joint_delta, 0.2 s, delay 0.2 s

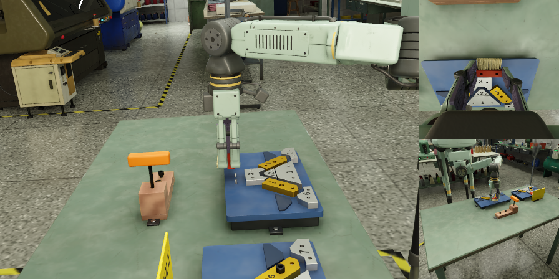R joints -77 105 83 113 -106 -90 -37, 651 144 86, 2 0 -100, 0 -100 0, 51. Torso joints 602. Base. Camera 632 1030 446, 6 -94 -34, -100 -4 -7

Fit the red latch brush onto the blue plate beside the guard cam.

R480496511491504497518491 B500500500
